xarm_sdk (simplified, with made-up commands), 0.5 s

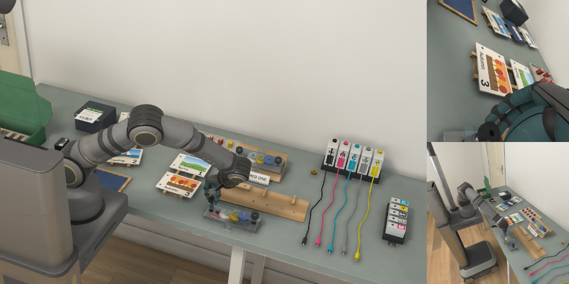R 296 -331 64, 0 0 -100, 67 75 0, 17, tips 13 25 104, 21 54 105, 5 53 105. Base. Camera -949 -703 1166, 79 24 -56, 34 -94 7
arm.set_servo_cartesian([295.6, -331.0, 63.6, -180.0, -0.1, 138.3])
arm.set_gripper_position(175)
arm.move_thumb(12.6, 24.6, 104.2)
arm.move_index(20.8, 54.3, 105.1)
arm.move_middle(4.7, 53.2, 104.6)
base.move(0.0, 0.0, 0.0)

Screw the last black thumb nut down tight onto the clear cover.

arm.set_servo_cartesian([295.9, -330.7, 58.9, -180.0, 0.0, 138.3])
arm.set_gripper_position(19)
arm.move_thumb(15.7, 38.6, 100.2)
arm.move_index(18.8, 45.3, 102.1)
arm.move_middle(5.7, 49.2, 102.6)
base.move(0.0, -0.1, 0.0)
